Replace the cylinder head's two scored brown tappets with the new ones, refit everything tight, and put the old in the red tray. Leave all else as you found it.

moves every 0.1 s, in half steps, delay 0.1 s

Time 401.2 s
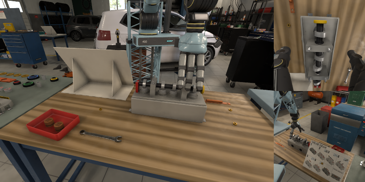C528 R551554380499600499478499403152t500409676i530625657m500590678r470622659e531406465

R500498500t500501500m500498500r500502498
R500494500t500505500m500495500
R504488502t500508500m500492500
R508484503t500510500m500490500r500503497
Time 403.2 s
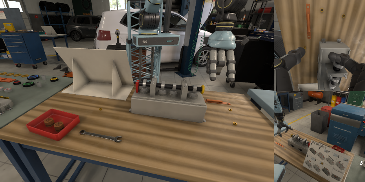C528 R586554394497600494478493403056t500452674i530625657m500531660r470621660e551403473

R536514514t500511486m500495500
R532516512498500501500t500510490m500496500
R529518512t500508495
R529518512497498500500t500507499
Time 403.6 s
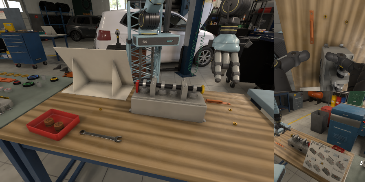C528 R593557397496600492478492403035t500466658i530625657m500524660r470621660e556405473

R525520510t500506501m500499500
R523522509t500506501
R522524507t500502500i500499501m500498499
R518526506498500501500t500504498i500495504m500494497r500501499
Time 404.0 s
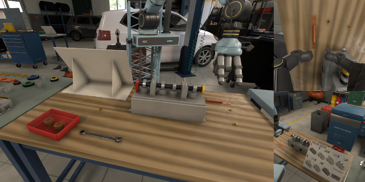C528 R598561399497600491479491403028t500472658i530625657m500523660r470621660e560407473

R514528507t500502500i500500501m500500501r500504496
R514530507t500501500i500500501m500498500r500504497
R510532505t500501501i500503498m500503502r500505496
R507532502r500504496
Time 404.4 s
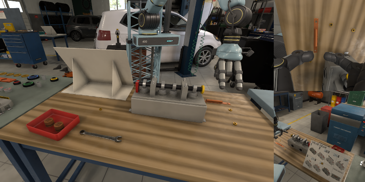C528 R602568400496599491479490403022t500475658i530624657m500520659r470622659e564410471

R507532502
R504536502m500501500r500502498
R501542502r500503497
R498548501
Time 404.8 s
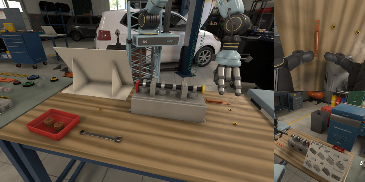C528 R603575400496599491479490403024t500475658i530625657m500522660r470622660e567414468

R500550500r500504496
R500540500
R500528500
R498512501
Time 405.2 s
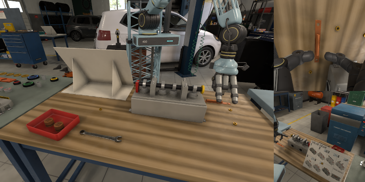C528 R603583401496600491479490403024t500475658i530625657m500522660r470621660e571420464

R498504501
R500500500
hold
R500502500
R500512500
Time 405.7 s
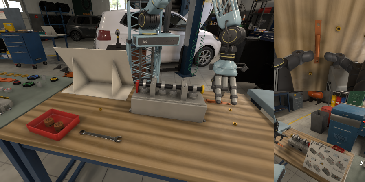C528 R603585401496599491479490403024t500475658i530625657m500523660r470621660e571421464

R500524500
R500534500
R500536500
R500534503
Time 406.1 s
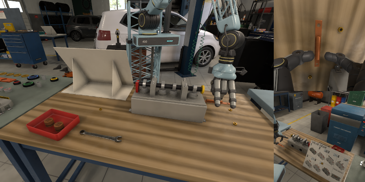C528 R603589401496599491479490403024t500475658i530625657m500523660r470621660e573423462

R501528502
R500522500
R500518500
R500512500
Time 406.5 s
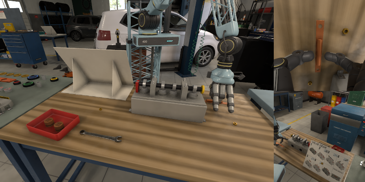C528 R603596401496599491479490403024t500475658i530625657m500523660r470621660e575428460

hold
hold
hold
Rt500504500m500496500r500503497
Rt500505500m500495500
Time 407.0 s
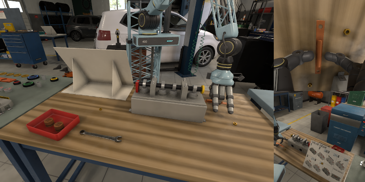C528 R603597401496599491479490403024t500476658i530625657m500522660r470621660e575429459

Rm500495500
Rt500504500m500495500r500504496
Rt500503500m500495500
Rt500503500m500495500
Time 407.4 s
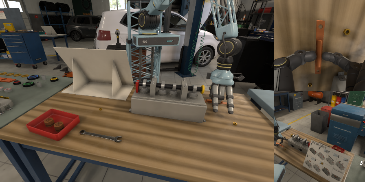C528 R603597401496599491479490403012t500481658i530625657m500516660r470620661e575429459

Rt500504500m500495500
Rt500504500m500499500
Rt500500499m500499499
Rt500502498i500498501m500495497r500503497
R500496500i500497503m500494497r500502498
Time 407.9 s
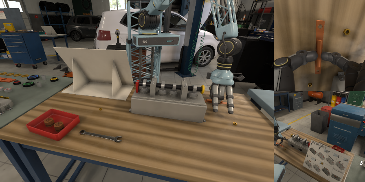C528 R603597401496599491479490403007t500483659i530625657m500513661r470620661e575429459

R500490500i500495504r500501499
R500482500t500503499i500494505m500494498
R500474500t500503498i500497502m500494497r500502499
R500470500t500504498i500502499m500493497r500501499
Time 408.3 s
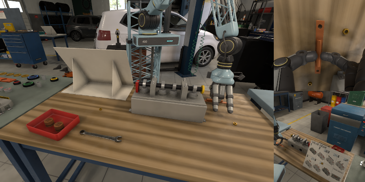C528 R603595401496599491479490403005t500483658i530617663m500512660r470617663e575427460

R498470501t500505497i500504497m500492496e485480507
R498478501t500506497i500503498m500491495r500498501
R499488498m500490495r500496503
Rt500507496i500499501m500489494r500494504
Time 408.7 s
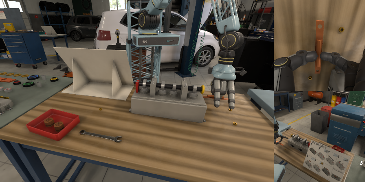C528 R603590401496599490479490403005t500483658i530618663m500512660r470618663e573423462

R500500500i500498501r500494504
Rt500508496m500488493r500495504
R498490501i500498501m500487493r500495503
R500472500
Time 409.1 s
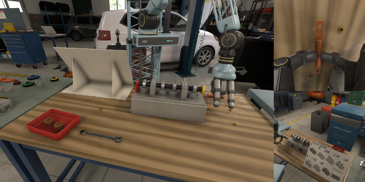C528 R603590401496599491479490403005t500483658i530615665m500512660r470612667e572423462

R500446500t500509495i500503498m500485492r500498501
R500420500t500510494m500484490r500498501
R497416500t500511494r500497502
R494428500i500501499m500483489r500496502
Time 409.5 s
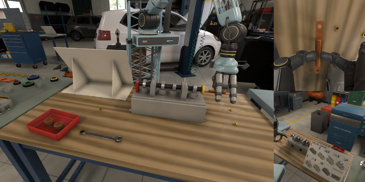C528 R603580401496599490479490403005t500483659i530612668m500511661r470607670e569417466

R492446497
R488454495t500512493i500499501m500482488r500497502
R481458493i500496502m500481488r500497502
R474458491t500513492i500496503m500480487r500497502
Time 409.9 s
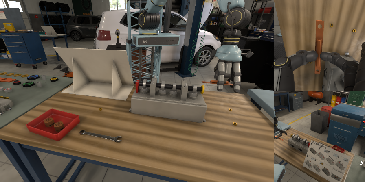C528 R602568400496599490479490403005t500483659i530612667m500511661r470603672e565410471

R467462489i500496503r500497502
R461464486t500514491i500496503m500479486r500497501
R457466484i500499500m500478485r500497501
R450470482
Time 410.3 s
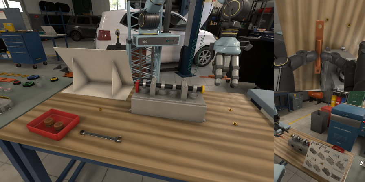C528 R595559398496599490479490403005t500484659i530608670m500511661r470599674e559405474

R445472482503500500500t500515491r500497501
R438474480
R432478476
R425480474
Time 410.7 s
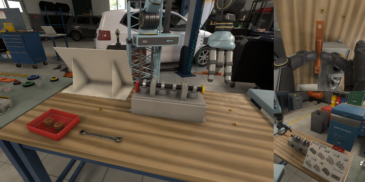C528 R584554394496600492479491403004t500484659i530603674m500511661r470596675e551402474

R418482472e448494492
R407484469503502500500
R398486464
R391486462
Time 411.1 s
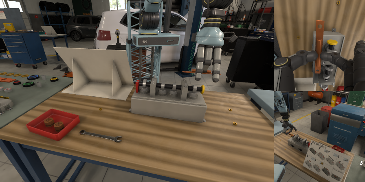C528 R568550389496600492478492403004t500484659i530602674m500511661r470595676e541401473

R395486464
R405490469503500500500
R421496473
R435502477
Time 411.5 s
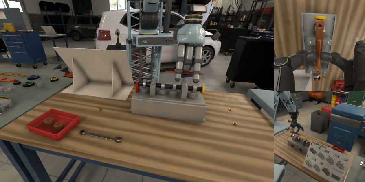C528 R549547382496600493478493403004t500484659i530602674m500511661r470595676e530401471

R447508482
R460514487
R472520489
R485524495
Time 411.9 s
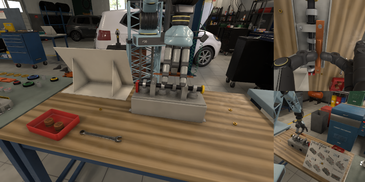C528 R535549377497600495478494403004t500484659i530602674m500511661r470595676e525403468

R492520497
hold
hold
hold
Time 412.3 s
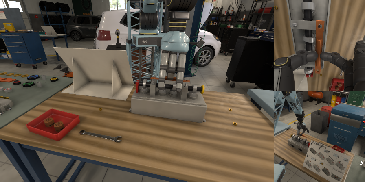C528 R533553376496600495478494403004t500484659i530602674m500511661r470595676e524405465

hold
R500506500506500498500
R500510500510500497500
R499514498509500498500
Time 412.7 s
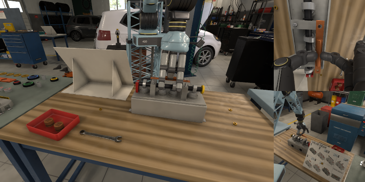C528 R533553377497600496478495402004t500484659i530602674m500511661r470595676e524406465

R502510499
R501508502
R501508502
hold
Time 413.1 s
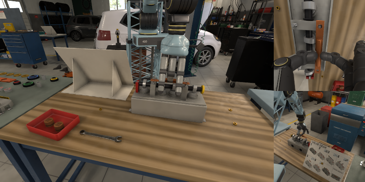C528 R533555376498600500478499402004t500484659i530602674m500511661r470595676e523408462

R500502500
hold
hold
R500506500
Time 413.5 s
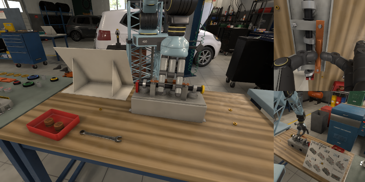C528 R533556376498600500478499402004t500484659i530602674m500511661r470595676e523409462

R500510500
R500514500
R500512500
hold
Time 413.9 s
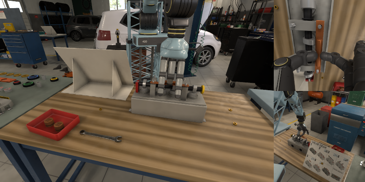C528 R533558376498600500478499402004t500484659i530602674m500511661r470595676e523409461

hold
Rt500511493i500505497m500482489
Rt500504498i500502499m500494497
Rt500499500i500499500m500500501
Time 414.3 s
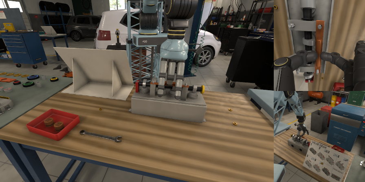C528 R533559376498600500478499402004t500484659i530604673m500511661r470595676e523410460

Ri500499501m500501500
Rt500499500
Rt500498500m500502500
R500502500t500496500i500503498m500505500r500505498
R500498500t500493500i500509494m500509500r500513493
